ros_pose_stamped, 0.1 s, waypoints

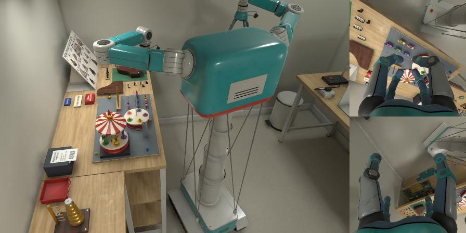R 446 -370 381, 0 0 -100, 0 100 0, 126, tips 0 -73 123, 72 0 123, 0 72 123, -72 0 123. L 419 266 258, -1 0 -100, -51 -86 1, 30, tips 0 22 123, 22 0 123, 0 -22 123, -22 0 123. Base. Camera -812 672 1010, 68 -33 -65, -42 -91 2
right_pose: {position: {x: 0.4463, y: -0.3698, z: 0.3810}, orientation: {x: 0.000, y: -1.000, z: 0.000, w: 0.001}}
right_gripper: {position: 0.1261}
right_thumb: {thumb_x: 0.0000, thumb_y: -0.0726, thumb_z: 0.1232}
right_index: {index_x: 0.0724, index_y: 0.0000, index_z: 0.1233}
right_middle: {middle_x: 0.0000, middle_y: 0.0724, middle_z: 0.1233}
right_ring: {ring_x: -0.0724, ring_y: 0.0000, ring_z: 0.1233}
left_pose: {position: {x: 0.4190, y: 0.2664, z: 0.2578}, orientation: {x: 0.965, y: -0.262, z: -0.002, w: 0.002}}
left_gripper: {position: 0.0303}
left_thumb: {thumb_x: 0.0000, thumb_y: 0.0220, thumb_z: 0.1233}
left_index: {index_x: 0.0217, index_y: 0.0000, index_z: 0.1233}
left_middle: {middle_x: 0.0000, middle_y: -0.0218, middle_z: 0.1233}
left_ring: {ring_x: -0.0217, ring_y: 0.0000, ring_z: 0.1233}
base: {forward: 0.0000, left: 0.0000, turn_left: 0.000}

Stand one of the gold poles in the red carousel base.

right_pose: {position: {x: 0.4475, y: -0.3693, z: 0.3812}, orientation: {x: 0.000, y: -1.000, z: 0.000, w: 0.001}}
right_middle: {middle_x: 0.0000, middle_y: 0.0723, middle_z: 0.1233}
left_pose: {position: {x: 0.4210, y: 0.2854, z: 0.2468}, orientation: {x: 0.953, y: -0.303, z: -0.002, w: 0.002}}
left_gripper: {position: 0.0297}
left_thumb: {thumb_x: 0.0000, thumb_y: 0.0229, thumb_z: 0.1226}
left_index: {index_x: 0.0220, index_y: 0.0000, index_z: 0.1234}
left_middle: {middle_x: 0.0000, middle_y: -0.0214, middle_z: 0.1236}
left_ring: {ring_x: -0.0220, ring_y: 0.0000, ring_z: 0.1234}
base: {forward: 0.0003, left: 0.0000, turn_left: 0.001}
